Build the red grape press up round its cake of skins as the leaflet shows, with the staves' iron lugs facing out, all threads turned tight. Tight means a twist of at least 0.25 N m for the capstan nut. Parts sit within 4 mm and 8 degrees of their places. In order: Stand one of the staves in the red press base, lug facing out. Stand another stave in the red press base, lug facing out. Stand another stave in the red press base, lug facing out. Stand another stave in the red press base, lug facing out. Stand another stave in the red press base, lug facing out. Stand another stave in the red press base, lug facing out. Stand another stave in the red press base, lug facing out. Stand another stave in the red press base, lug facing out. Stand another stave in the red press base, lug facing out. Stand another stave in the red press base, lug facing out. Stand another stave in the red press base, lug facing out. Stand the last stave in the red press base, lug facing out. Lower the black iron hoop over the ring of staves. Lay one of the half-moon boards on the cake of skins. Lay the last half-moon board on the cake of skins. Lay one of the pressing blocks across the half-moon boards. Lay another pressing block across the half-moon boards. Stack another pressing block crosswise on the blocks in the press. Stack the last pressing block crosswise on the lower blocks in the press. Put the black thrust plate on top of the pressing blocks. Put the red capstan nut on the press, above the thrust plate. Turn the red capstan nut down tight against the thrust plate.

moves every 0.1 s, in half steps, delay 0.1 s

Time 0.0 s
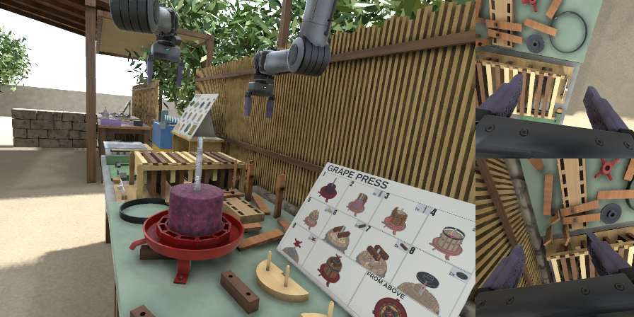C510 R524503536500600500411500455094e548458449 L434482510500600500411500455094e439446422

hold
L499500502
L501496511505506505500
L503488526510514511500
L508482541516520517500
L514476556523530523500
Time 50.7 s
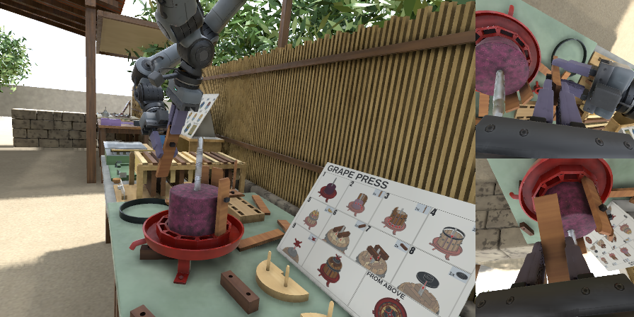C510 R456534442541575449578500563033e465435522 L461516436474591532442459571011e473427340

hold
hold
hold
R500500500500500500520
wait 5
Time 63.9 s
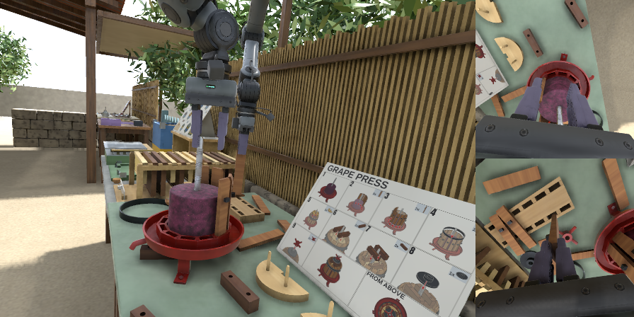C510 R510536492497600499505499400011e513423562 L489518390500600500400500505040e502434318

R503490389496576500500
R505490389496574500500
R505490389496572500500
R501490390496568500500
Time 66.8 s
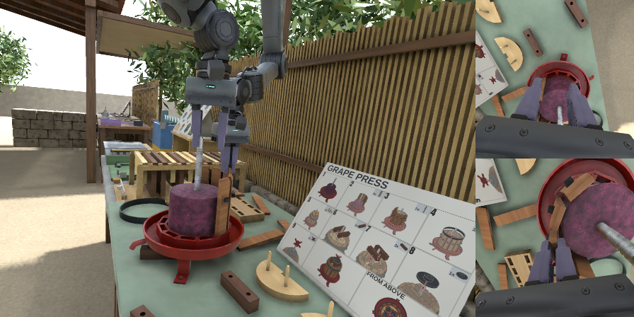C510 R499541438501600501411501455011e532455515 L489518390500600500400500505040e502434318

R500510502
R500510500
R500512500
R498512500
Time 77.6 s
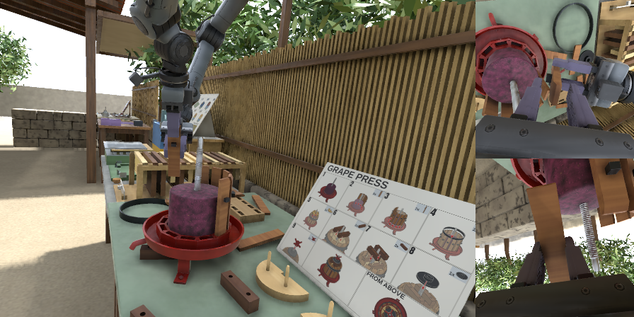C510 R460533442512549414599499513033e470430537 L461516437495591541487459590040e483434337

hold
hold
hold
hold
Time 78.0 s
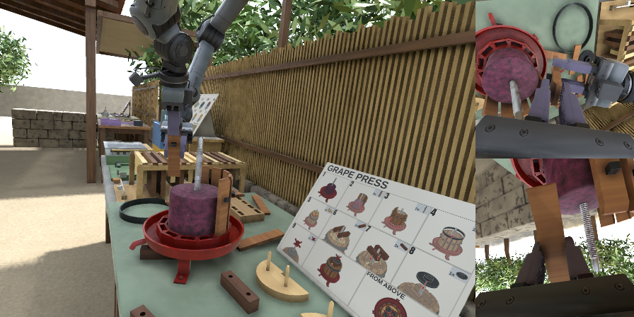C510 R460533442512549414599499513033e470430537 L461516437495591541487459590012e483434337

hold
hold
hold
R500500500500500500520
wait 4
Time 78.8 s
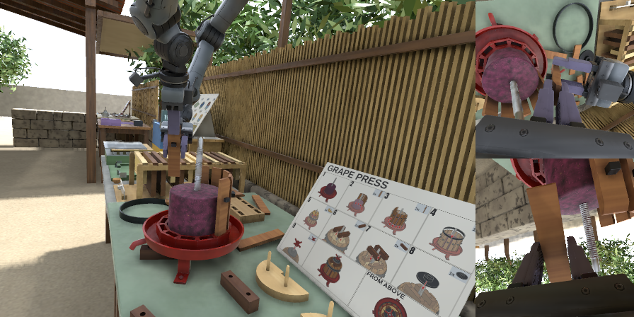C510 R460533442512549414599499514045e470430537 L461516437495591541487459590011e483434337

hold
R498496506
R496486524
R494484547504502502500 L500494498
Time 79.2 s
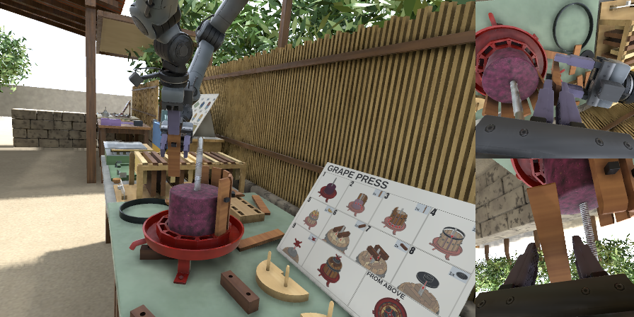C510 R460532443512549414599499513053e470430537 L461516437495591541487459590011e483434337

R495498569521504506500 L501476490498500500500
R500524574537504511500 L504466472496498500500
R505558562547506514500e497484512 L506476443492494497500
R512584547551508516500e495510486 L512492419490492495500
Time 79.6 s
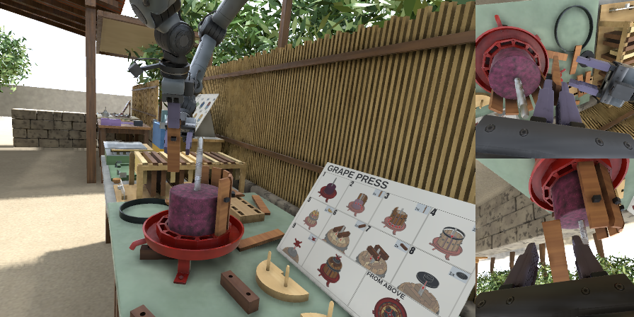C510 R459534458506566425599503511053e471423545 L462511432495592539486461591011e482432334

R513590537551508516500 L517498406487490493500
R513588537551506516500 L525500404483488493500e518472448
R513586537553506514500 L543502412483488493500
R511588539553508514500 L566502425483488493500
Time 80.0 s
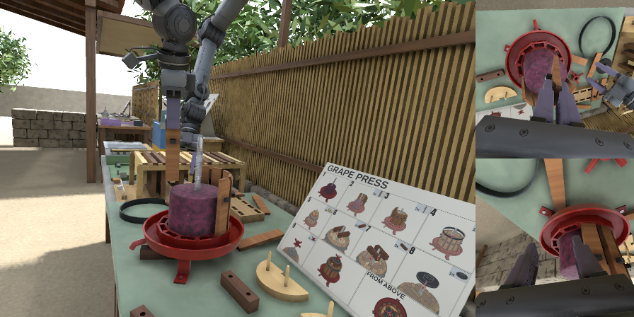C510 R462554467493590456599512508053e470427540 L466511412496596528476471593011e486427323

R515592539553508514500 L584502443481486493500
R515586539549506514500e514558421 L589506463482486495500
R510564529535504509500 L587524485484486495500
R506542520523502506500 L574546500484488495500
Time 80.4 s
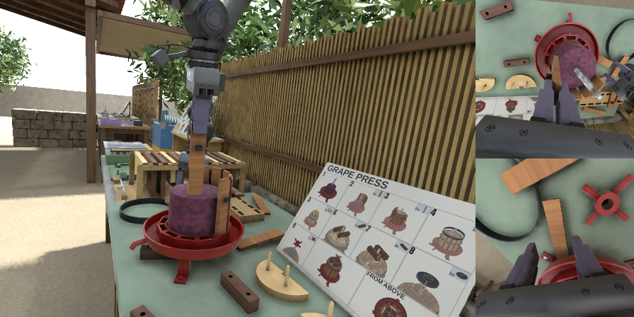C510 R465573475482598492598518509053e473439526 L485512400498599515466485593011e493427316

R503518512 L548572502484488497500
R502504502 L522588500486488497500
L497584518488490499500
L483566535490492499500
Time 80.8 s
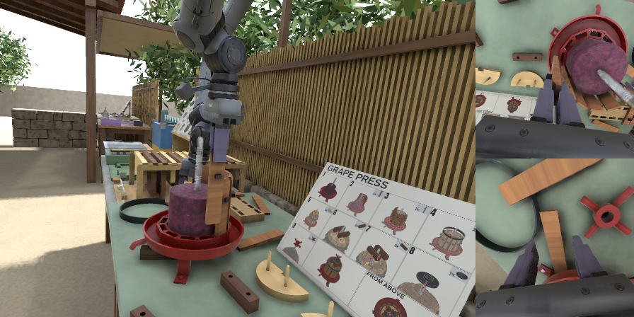C510 R466577477480598499598520510053e475443520 L494526401500600505458496591011e496435324

L481542540
L484522529
L491506513
L498500504
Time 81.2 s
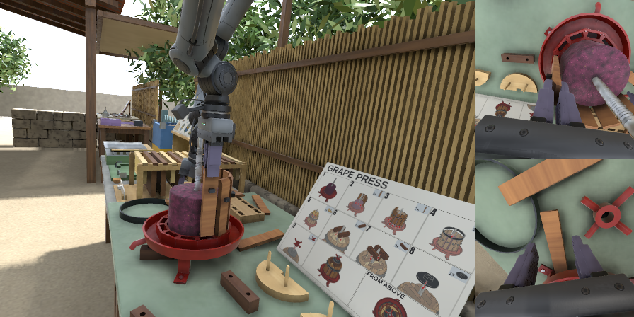C510 R466577477480598498598520510053e475443520 L490537408501600500455500589011e494441336

hold
hold
hold
L500502500
L500506500500498500500
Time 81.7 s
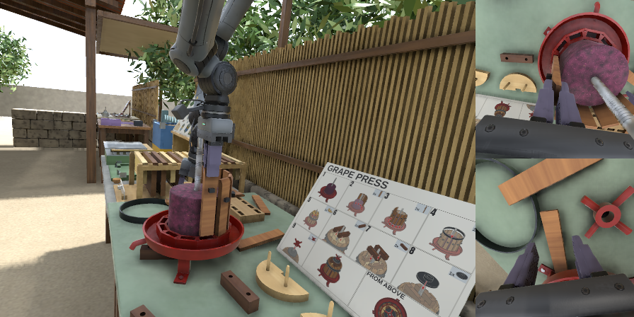C510 R466577477481598498598520510053e475443520 L490537409500600500455500589011e494442336

L502508502
L500510500
L500510500
L500510500
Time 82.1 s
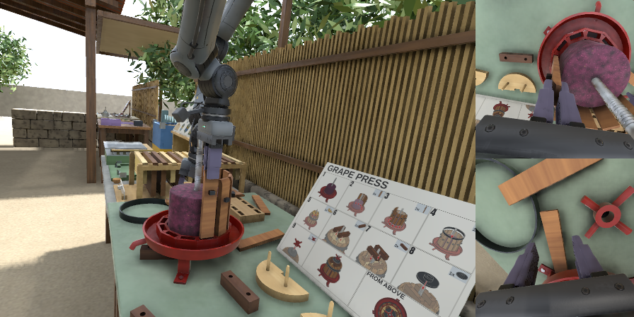C510 R466577477481598498598520510053e475443520 L490539409500600500454500589011e494442336

L500512500
L500512500
L500510500
L500510500
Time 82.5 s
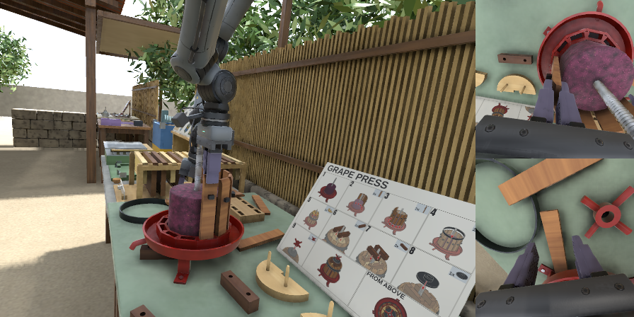C510 R466577477481598498598520510053e475443520 L490541409500600500454500589011e494442337

L500510500
L500510500
L500510500
L500512500
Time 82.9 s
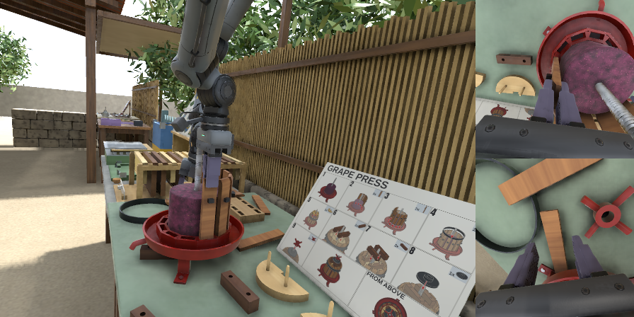C510 R466577477481598498598520510053e475443520 L490544409500600500454500589011e494443338

L500508500
L500500500
hold
hold
hold
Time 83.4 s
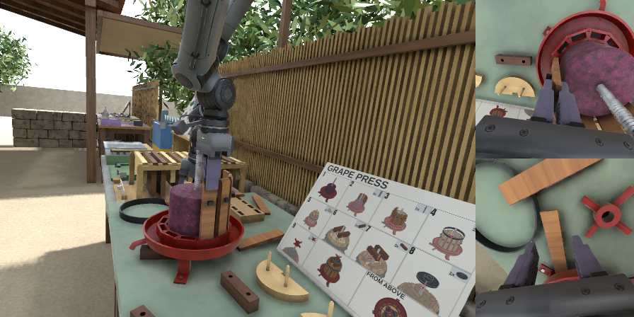C510 R466577477481598498598520510053e475443520 L490545409500600500454500589011e494443338

hold
hold
L500500500500500500529
hold
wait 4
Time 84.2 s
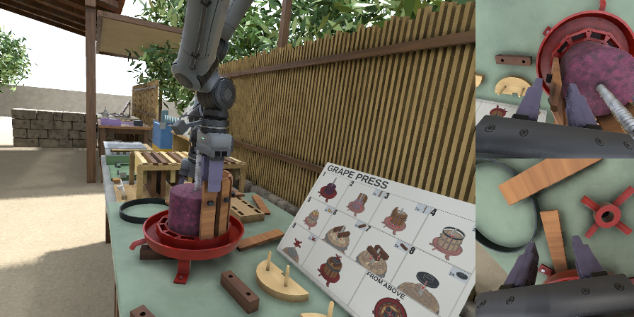C510 R466577477481598498598520510053e475443520 L490545409500600500454500589040e494443338

L500498500
R500504494 L500486500
R499512484 L500464500
R496528476 L488444497506510498500
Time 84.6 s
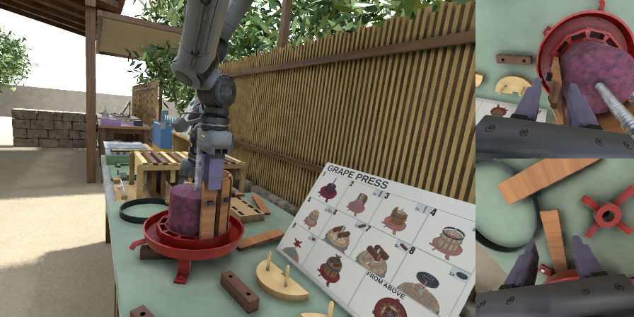C510 R466578476481598498598520510053e475443519 L490543409500600500454500589040e494443337

R492544477500502500500 L469430494514524495500
R490554481 L445428490522536494500
R487558493 L431436487526542494500
R490550499 L425442486530546494500
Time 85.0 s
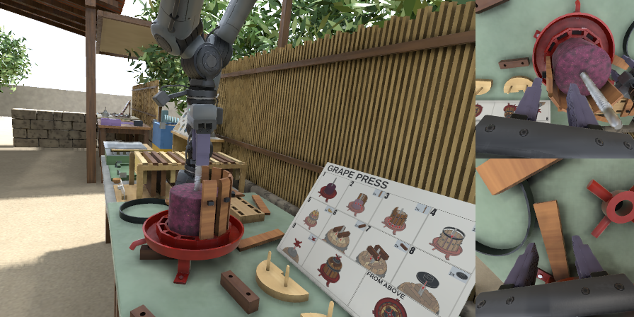C510 R464588471481598498598519509053e479449508 L481528407505599512473490596040e490436330

R494534500 L423442486534548495500
R496518500 L419444484536548501500
L419444486536546503500
L421444486537546505500
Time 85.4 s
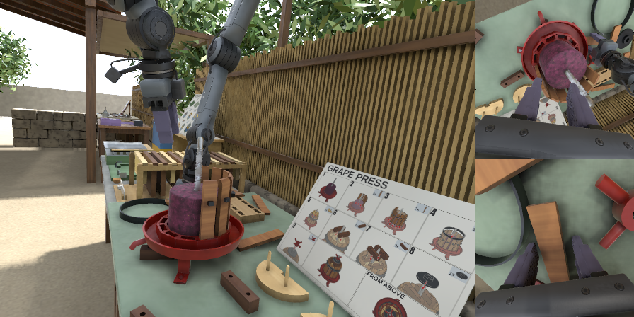C510 R463594471481598498598519509053e487454495 L464515404515593533508465593040e485424320

L419444486537544507500
L418444482537540509500
L420444482535536511500
L435454485527528510500
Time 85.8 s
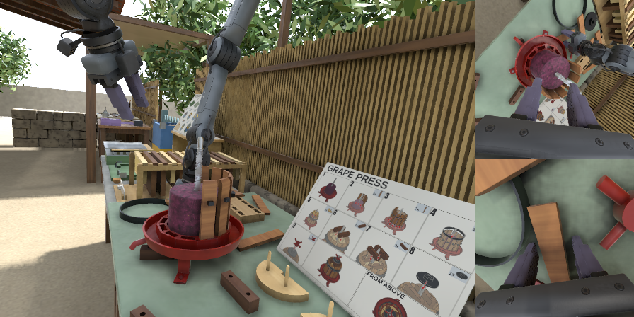C510 R463594471480598499598520509053e487454495 L446502400523582552538443573040e480415318

L453466492519518507500
L476482496510508503500
R500500500 L490494499
hold
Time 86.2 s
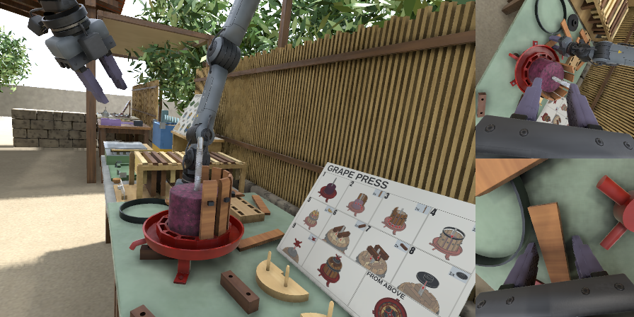C510 R463594471480598499598520509053e487454495 L437496398526577559549437561040e475411320

hold
hold
hold
hold
L502502500
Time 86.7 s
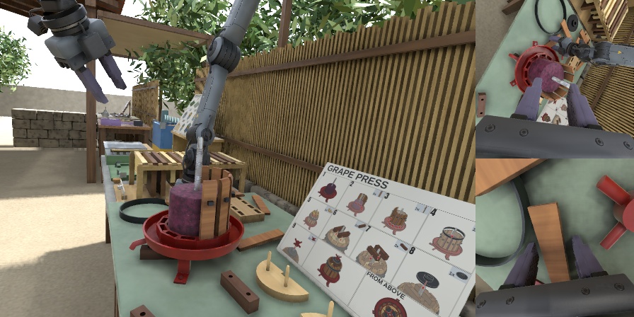C510 R463594471481598499598520509053e487454495 L437496399526577559549437561040e475411320

hold
L500502500
hold
hold
R500500500500500500460
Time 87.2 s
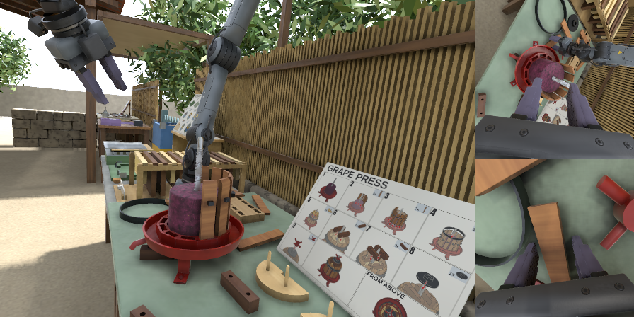C510 R463594471481598499598520509053e487454495 L437496399526577559549437561040e475411320

R500500500500500500460
R500500500500500500460
hold
R500500500500500500460
R500500500500500500464
R502500506 L502504504500500498500
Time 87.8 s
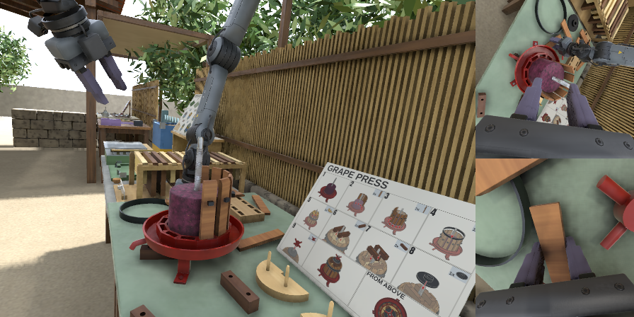C510 R463594471480598499598520509034e487454495 L437496399526577559549437561040e475411320

R508496525 L507520515497492492500
R516490551 L512536529495484486500
R522486579500494500500 L517544535493480485500
R512480581498486502500e478474582 L514540529493482487500
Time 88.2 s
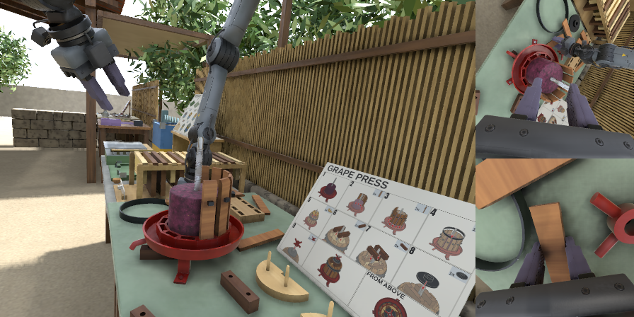C510 R464593477480598499598520509034e485453502 L438500402526576559541436565040e475414323

R468468547496466504500e456466554 L507522517495488492500
R418458502496448506500e440462527
R396454472497438508500e445464516
R405452463499434510500e453466516
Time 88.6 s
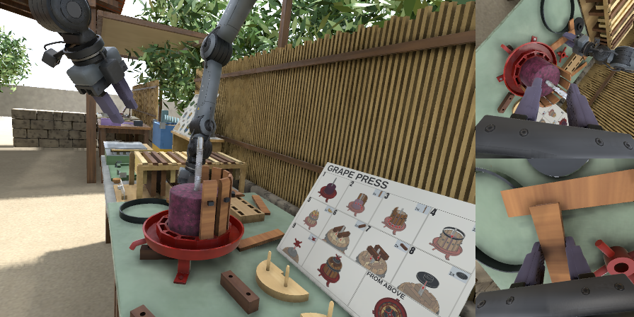C510 R458587487478597492592523532034e477446515 L440506406526577559531436570040e475418326

R420444456499430514500e457464519
R429434441497428518500e455460518 L500500500
R440428430498424522500e457458517
R454426425498424524500e463460519
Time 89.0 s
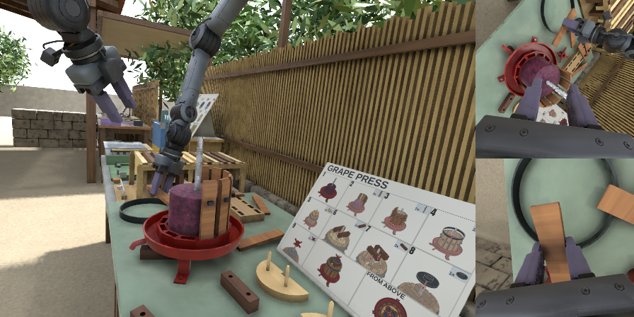C510 R439574477476595479560532574034e466437519 L440506406526577558531436570040e475418326

R466424422498424526500e467462517
R470424420498424530500e473466512
R478424417499426534500e477470510
R487424415499428536500e481474508
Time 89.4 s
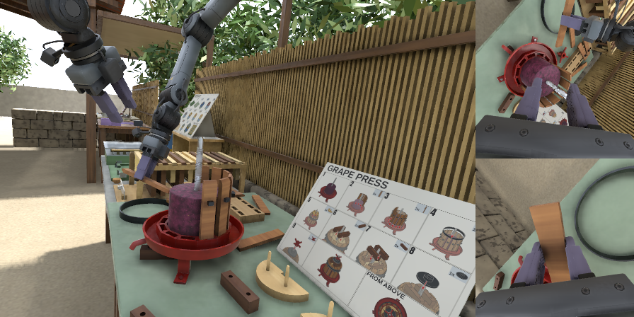C510 R431559462474590465509539592034e459429522 L440506406526577559531436570040e475418326

R497424412501430538500e478474502
R507426413501434540500e482480497
R528434416501440542500e488486495
R546440418499444542500e496498494
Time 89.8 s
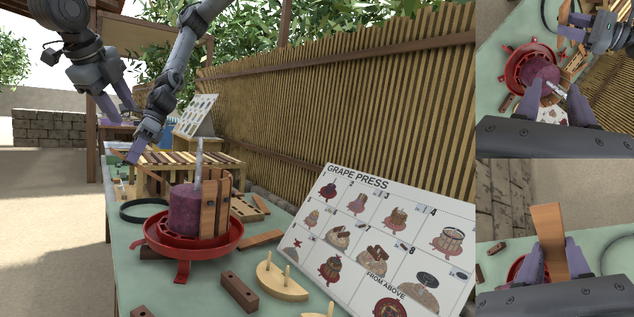C510 R429540441473582449444530577034e454423523 L440506406526577558531436570040e475418326

R560448419499446540500e501506492
R565456429501454536500e505512492
R554468446500468526500e510516493
R534480467499480516500e508512495
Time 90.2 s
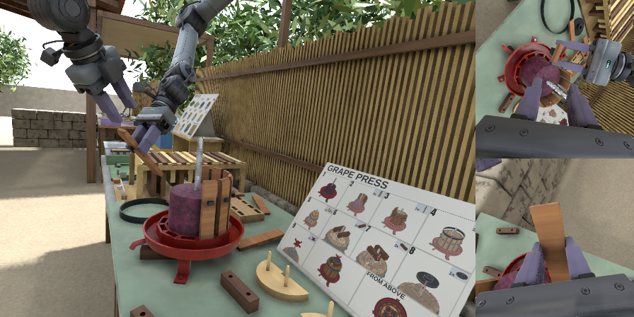C510 R441528423472573438413507548034e454424521 L440506406526577558531436570040e475418326

R513490485501490508500
R504496496
hold
hold
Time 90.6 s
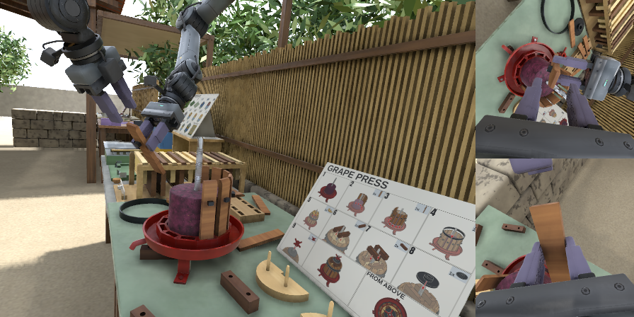C510 R446525418472571436408500540034e455425520 L440506406526577558531436570040e475418326

hold
hold
R500502500
hold
hold
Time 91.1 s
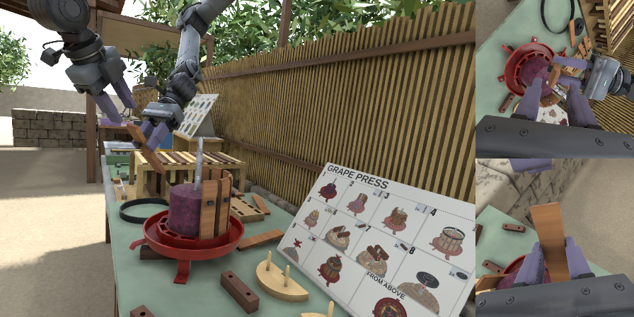C510 R446526419472571436408500540034e455425520 L440506406526577558531436570040e475418326

hold
L502510506504508504500
L507522511507516510500
L512534521507518513500
L514540527507518513500
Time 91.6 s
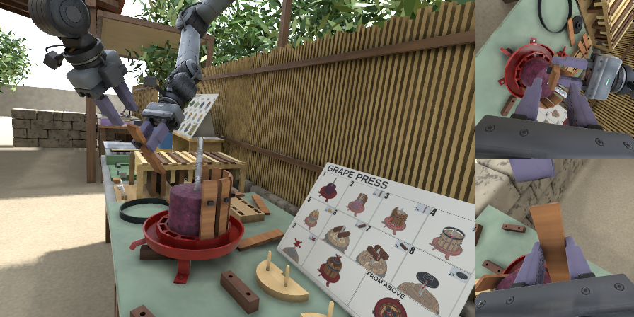C510 R446526419472571436408500540034e455425520 L441508407527576559537435566040e474418328

L512532525505512508500
R498500500 L507522517
L503510508500500502500
hold
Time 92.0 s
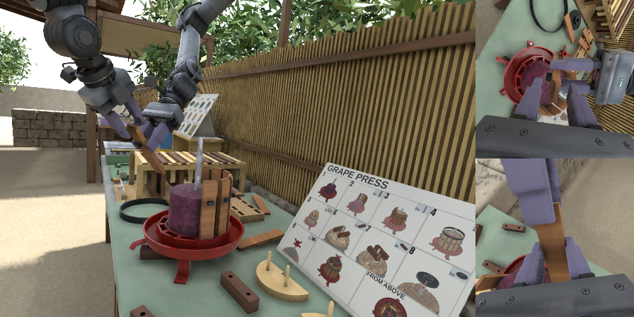C510 R446526419472571436408500540034e455425520 L443515412527576559547436560040e474422332

hold
hold
L500500500
hold
L500500500500500500460
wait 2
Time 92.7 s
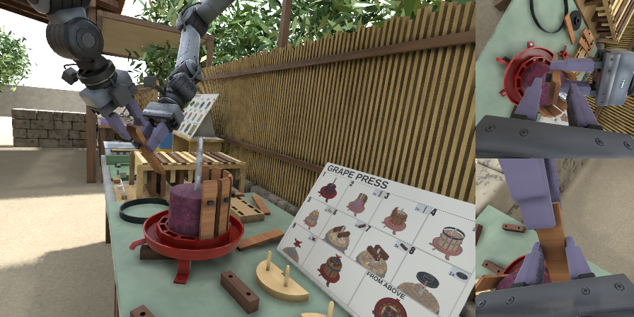C510 R446526419472571436408500540034e455425520 L443515413527576559547436560040e474422332

hold
hold
hold
hold
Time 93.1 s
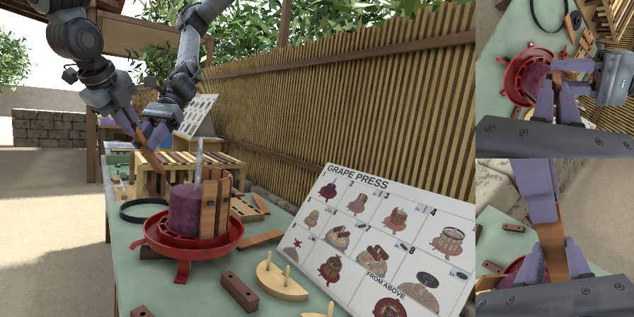C510 R446526419472571436408500540034e455425520 L443515412527576559547436561011e474422332

hold
R500500500500500500519
hold
hold
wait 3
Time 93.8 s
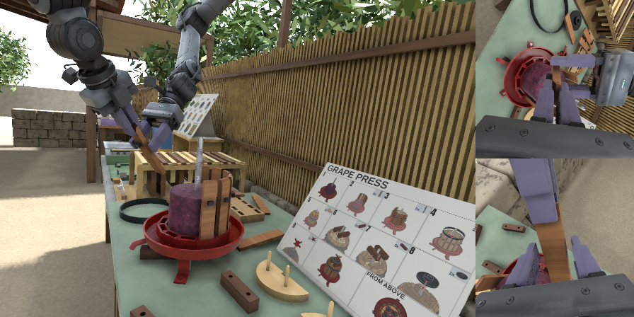C510 R446526419472571436408500540053e455425520 L443515413527576559547436560011e474422332

R505490508
R510474523
R525466540502502498500 L498492494498500500500
R546464549506506494500e517480559 L491478483496498498500
